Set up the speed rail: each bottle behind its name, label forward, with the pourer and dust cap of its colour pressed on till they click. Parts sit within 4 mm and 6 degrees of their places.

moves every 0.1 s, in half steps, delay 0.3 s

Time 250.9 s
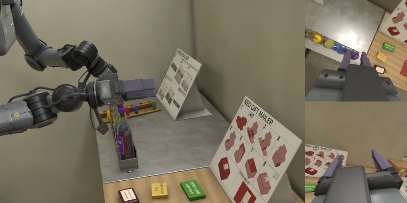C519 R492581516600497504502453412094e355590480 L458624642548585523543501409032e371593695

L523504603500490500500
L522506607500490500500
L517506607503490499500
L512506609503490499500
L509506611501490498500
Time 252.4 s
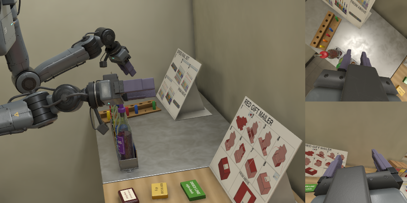C519 R492581515600497504502453412094e355590480 L461625722539586534565501424032e365607661

L443522588502486501500
L437532581502488501500
L431540574500488500500
L433548564500488500500
L440562552500490500500
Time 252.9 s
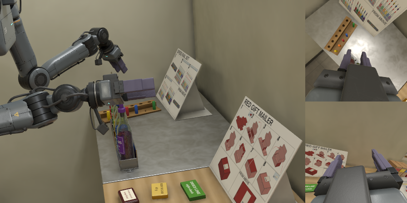C519 R492581516600497504502453412094e355590480 L449629749534586539574501433032e373606661

L448574540500492500500
L462588528500494500500
L471598521502496501500
L478602513502496501500
L484602509
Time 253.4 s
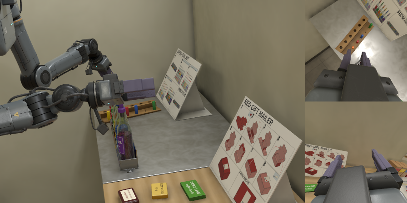C519 R492581516600497504502453412094e355590480 L431645765531586541580500440032e375606661

L490592505
L495576502
L497552501
L500532500
L500514500
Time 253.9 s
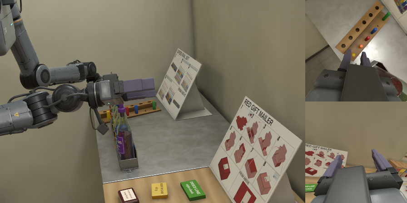C519 R492581516600497504502453412094e355590480 L426672769529586543582501442032e373606665

hold
hold
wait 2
L500516500
L500534500499500497500
L499540502
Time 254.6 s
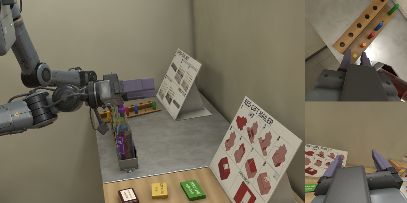C519 R492581516600497504502453412094e355590480 L425680769529585543582501442032e373605667

L497538501
L499530502
L500518500
L501508498
L500502500
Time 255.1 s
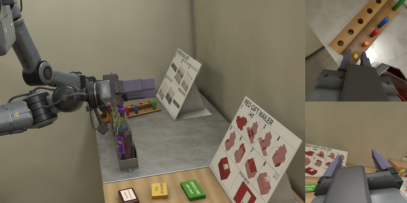C519 R492581516600497504502453412094e355590480 L425688769530585542582500442032e374604671

hold
L500498500502500501468
L500500500
hold
hold
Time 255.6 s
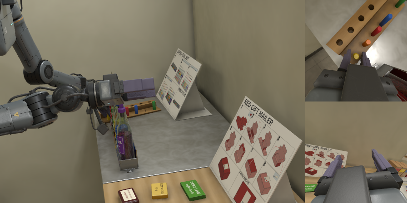C519 R492581516600497504502453412094e355590480 L425691769530585543582500442032e375603672

hold
hold
hold
hold
hold
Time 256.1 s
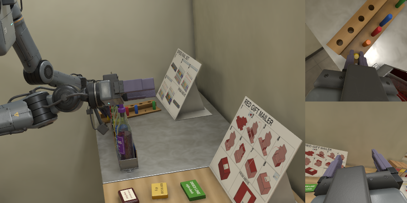C519 R492581516600497504502453412094e355590480 L425691769530585543582500442015e375603672

hold
L500478500
L500452500499500497500
L501428496
L500410496
L502400490
L505396487
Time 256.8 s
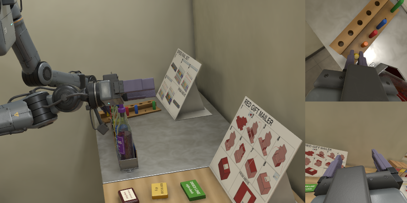C519 R492581516600497504502453412094e355590480 L425684769531585543582499442015e374604669

L508398479500502500500
L508400473
L510402467499502502500
L512404462499504502500
L515408454500506500500
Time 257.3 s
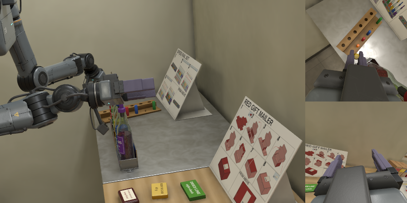C519 R492581516600497504502453412094e355590480 L426655765531585543581499442015e372607660

L516414446
L519420439500504500500
L522426431500506500500
L523444421498508499500
L525462411498508499500
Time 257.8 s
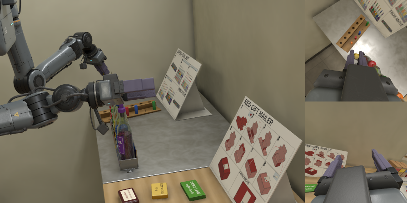C519 R492581516600497504502453412094e355590480 L430630752532585542579500439015e370608654

L528478404500508500500
L529490402500508500500
L532496399498510499500
L533496397498510499500
L531496396500510500500
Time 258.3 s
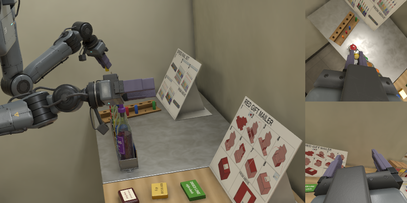C519 R492581516600497504502453412094e355590480 L436618729535585540575500434015e358608651

L530498398500510500500
L530498398498510499500
L530498398498508499500
L528502410498508499500
L522508429497508501500
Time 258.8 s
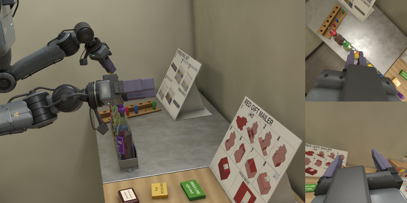C519 R492581516600497504502453412094e355590480 L444616701538585537569500428015e341604666

L515514450
L508516473500502500500
L504510491
hold
hold
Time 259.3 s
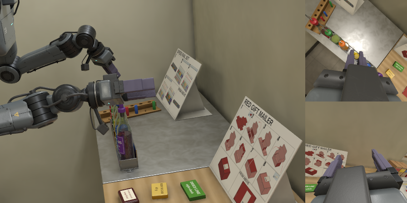C519 R492581515600497504502453412094e355590480 L450618681540585534565499424015e344600682

hold
hold
L500506500
L499514497
L499524497502500501500
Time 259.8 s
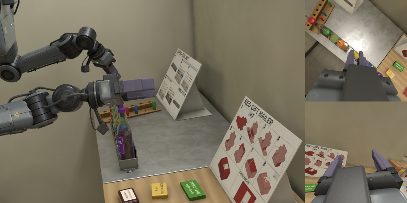C519 R492581516600497504502453412094e355590480 L450619680541585534565499424015e344599684

L498538499
L500546500
L499548497
L500540500
L500526500
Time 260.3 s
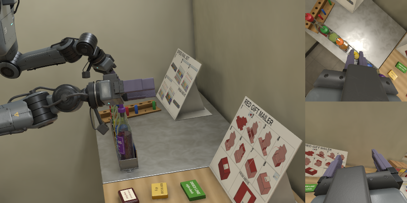C519 R492581516600497504502453412094e355590480 L450625680540585535565500424015e344596688

L497518497
L494522498
L494524498
L495524496
L495526496
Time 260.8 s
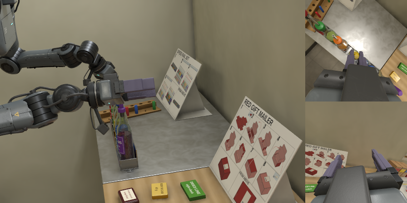C519 R492581516600497504502453412094e355589480 L450631680541584535565500424015e343593693

hold
hold
L495528496
hold
hold
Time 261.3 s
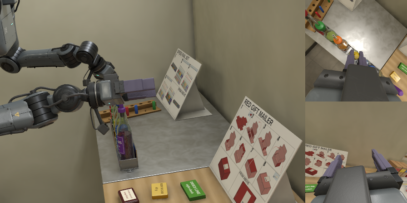C519 R493581516600497504502453412094e355590480 L450631680541584535565500424015e343593694

L499504497499500502513
L501506498499500504517
hold
hold
hold
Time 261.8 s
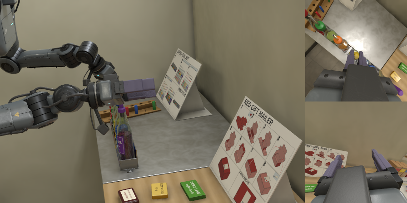C519 R492582516600497504502453412094e355590480 L450631680541584535565500424015e343593694

L498500499
L498480499
L501456503
L503450510
L506456524
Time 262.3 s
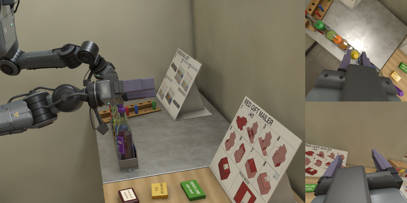C519 R492581516600497504502453412094e355590480 L450631680540585535565501424032e344594692

L511472551
L516488577
L515500596
L515506608
L511512611
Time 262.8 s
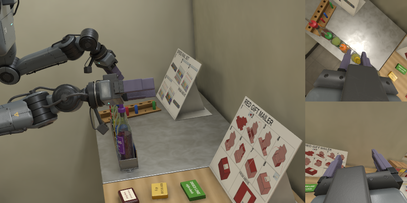C519 R492581516600497504502453412094e355590480 L452621688540585534565500424032e344600680

L509514611
L504514613502500501500
L500514613
L494514611500500500500
L489516609
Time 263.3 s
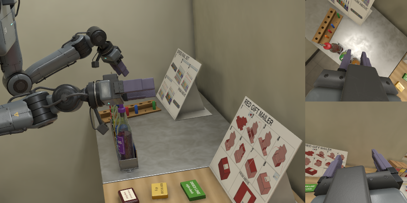C519 R492581516600497504502453412094e355590480 L455624717540585534565500424032e357608658

L481524606
L475530606502500501500
L466538601
L463544593
L461558579
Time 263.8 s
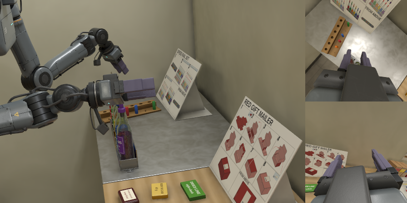C519 R492581516600497504502453412094e355590480 L451630747540586533564500423032e376606658

L463572565
L469588548
L476598534
L480604525
L485604518
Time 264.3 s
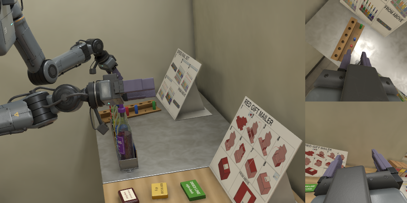C519 R492581516600497504502453412094e355590480 L441646768540586533564500423032e380603669

L489596513
L493580508
L497556503
L499534502
L499516502
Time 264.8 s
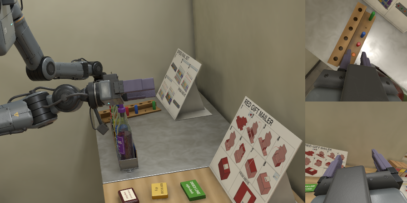C519 R492581516600497504502453412094e355590480 L437674773540586533564500423032e376601677

hold
hold
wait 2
L502516501
L502532501
L502538501501500498500
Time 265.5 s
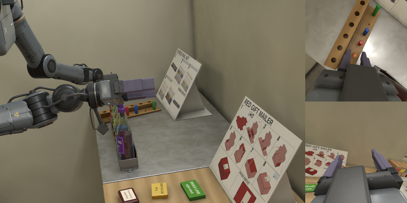C519 R492581516600497504502453412094e355590480 L437680774540585534564500423032e377600681

L499538502
L498530499
L500516500
L500508500
hold
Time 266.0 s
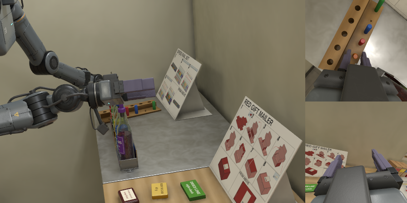C519 R492581516600497504502453412094e355590480 L437689774540585534564500423032e378597686

hold
L500500500500500500468
hold
hold
hold
hold
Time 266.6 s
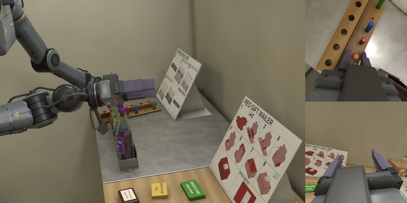C519 R492581516600497504502453412094e355590480 L437691774540585534564500423032e379596688

hold
hold
hold
L502478501
L502450501
L501424496
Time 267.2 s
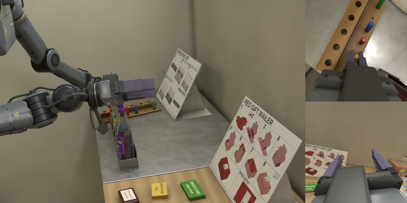C519 R492581516600497504502453412094e355590480 L437691774540585534564500423015e379596688

L504404495
L507394492
L511392489
L515394484
L518396481
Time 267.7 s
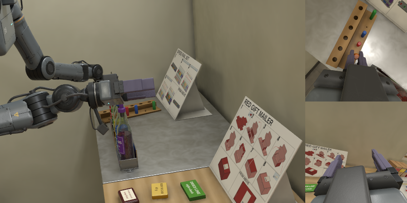C519 R492581516600497504502453412094e355590480 L438672773540585534564500424015e375601679

L521400472
L526406461
L532418444
L534430427
L530442415
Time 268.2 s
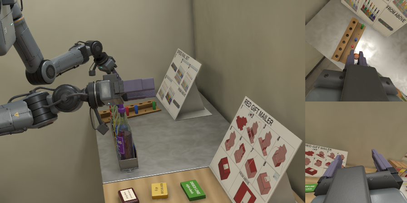C519 R492581516600497504502453412094e355590480 L442643767540585534564500424015e378603670

L526448409
L519454405
L512460400
L505470397
L501476396
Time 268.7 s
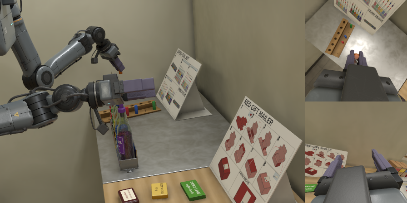C519 R492581516600497504502453412094e355590480 L449625745540585534564500424015e377606659

L495482393
L492486397
L490492408
L490498424
L494508448
